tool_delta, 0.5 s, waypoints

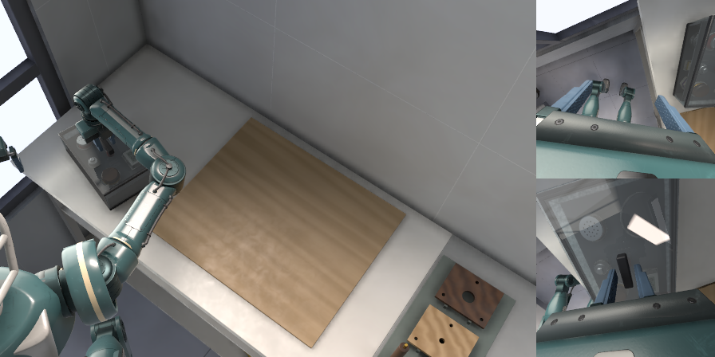R -430 1465 973, 0 100 0, 78 0 62, 30. L -666 1358 800, 0 100 0, 93 0 36, 110. Base. Camera 2386, 2 86 51, 100 -3 0

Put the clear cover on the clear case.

R470486424500500500550 L500500500 B500500500
